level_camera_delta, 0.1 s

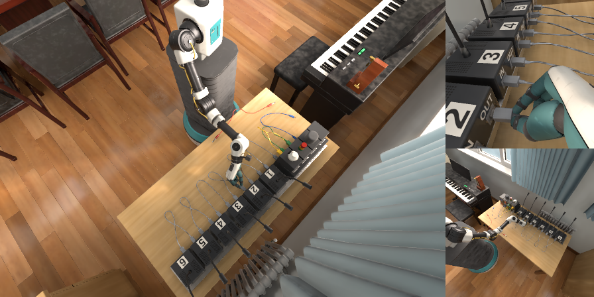R 93 1150 213, 45 71 -54, -77 0 -64, 0, tips 12 40 124, 16 55 126, 6 44 66, -10 40 59, -21 40 54. Base. Camera 1199, 0 94 35, 100 0 0

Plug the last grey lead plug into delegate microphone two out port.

R511496492499506500501t505516494i503484494m500500497r500501499l500501499
